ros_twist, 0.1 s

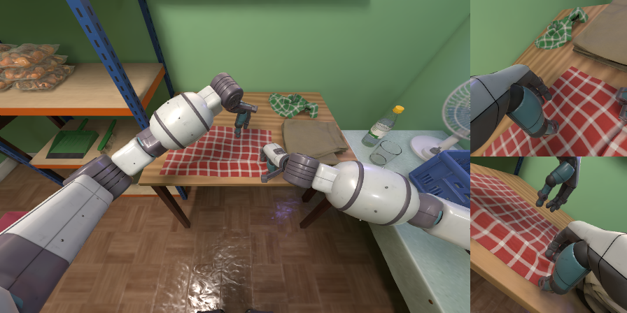R 628 -135 798, 20 4 -98, 97 16 20, 49, tips 21 23 153, 30 93 155, 6 93 155. L 780 -27 864, -9 5 -99, -92 39 10, 48, tips 21 -24 153, 30 -92 154, 6 -92 154. Base. Head 0 52. Camera 211 0 1384, 62 0 -78, 0 -100 0

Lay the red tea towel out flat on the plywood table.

right_twist: {linear: {x: 0.000, y: 0.000, z: 0.000}, angular: {x: 0.00, y: 0.00, z: 0.00}}
right_gripper: {position: 0.049}
right_thumb: {thumb_x: 0.001, thumb_y: 0.010, thumb_z: -0.007}
right_index: {index_x: 0.000, index_y: 0.000, index_z: 0.000}
right_middle: {middle_x: 0.000, middle_y: 0.000, middle_z: 0.000}
left_twist: {linear: {x: 0.052, y: -0.152, z: -0.034}, angular: {x: 0.04, y: 0.14, z: -0.03}}
left_gripper: {position: 0.049}
left_thumb: {thumb_x: 0.000, thumb_y: 0.000, thumb_z: 0.000}
left_index: {index_x: 0.000, index_y: 0.000, index_z: 0.000}
left_middle: {middle_x: 0.000, middle_y: 0.000, middle_z: 0.000}
cmd_vel: {linear: {x: 0.000, y: 0.000}, angular: {z: 0.00}}
head: {pan: 0.00, tilt: 0.00}
